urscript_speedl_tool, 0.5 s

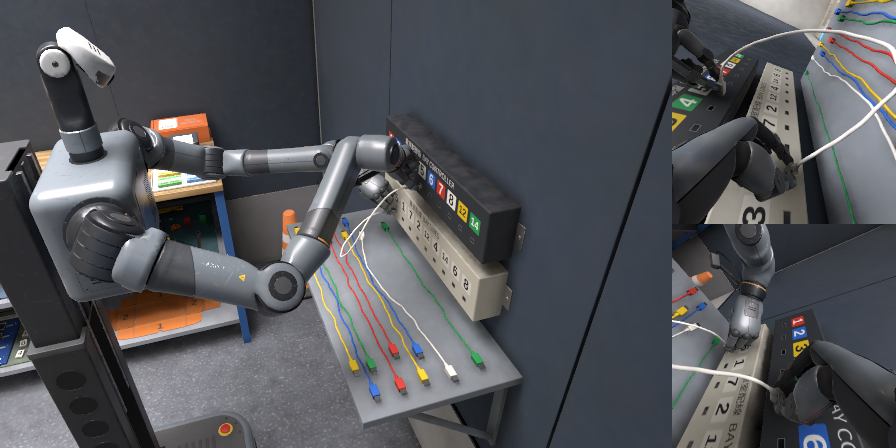R 163 586 1066, 55 82 17, -1 -20 98, 1, tips 12 33 124, 24 56 126, 6 45 64, -14 43 56. L 121 744 1208, 57 81 13, -52 23 82, 2, tips 17 -33 124, 24 -58 125, 6 -45 64, -14 -43 57. Base. Camera 870, -2 55 84, 100 4 0

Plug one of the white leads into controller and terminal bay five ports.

speedl(in_tool([0.000, 0.000, -0.010, 0.00, 0.00, 0.00]), a=5) # right
rq_move(255) # right
set_thumb([0.000, 0.000, 0.000]) # right
set_index([0.000, 0.000, 0.000]) # right
set_middle([0.000, 0.000, 0.000]) # right
set_ring([0.000, 0.000, 0.000]) # right
speedl(in_tool([-0.001, 0.001, -0.010, 0.00, -0.01, 0.00]), a=5) # left
rq_move(255) # left
set_thumb([0.000, 0.000, 0.000]) # left
set_index([0.000, 0.000, 0.000]) # left
set_middle([0.000, 0.000, 0.000]) # left
set_ring([0.000, 0.000, 0.000]) # left
set_base([-0.001, 0.000, 0.001])
